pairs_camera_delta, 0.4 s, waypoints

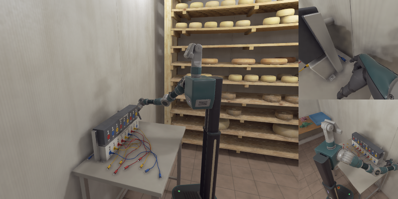R -148 207 1818, 16 89 -43, -99 14 -8, 71, tips 15 -12 123, 15 105 123, 6 43 74, -10 40 66, -21 39 60. Base. Camera 733, -2 -96 -27

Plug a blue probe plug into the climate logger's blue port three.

position x=-26 y=+19 z=-39 rotation rx=+0.2 ry=-1.1 rz=+0.0 grip=-1 thumb thumb_x=+0 thumb_y=+0 thumb_z=+0 index index_x=+0 index_y=+0 index_z=+0 middle middle_x=+0 middle_y=+0 middle_z=+0 ring ring_x=+0 ring_y=+1 ring_z=-1 little little_x=+0 little_y=+0 little_z=+0 | base forward=+0 left=+0 turn_left=+0.0
